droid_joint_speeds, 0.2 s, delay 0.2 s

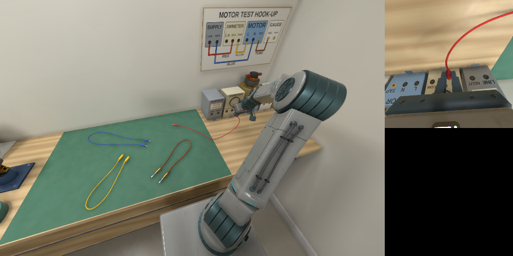R joints 64 30 31 100 7 30 -43, 553 -340 95, 50 -2 -87, 4 100 0, 12. Torso joints 414. Base. Camera 2 126 610, 69 -21 -69, -29 -96 0

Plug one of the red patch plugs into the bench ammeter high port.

[-0.15, 0.20, -0.08, -0.14, -0.07, -0.08, 0.06, 1.00, 0.000, 0.000, 0.000, 0.00]
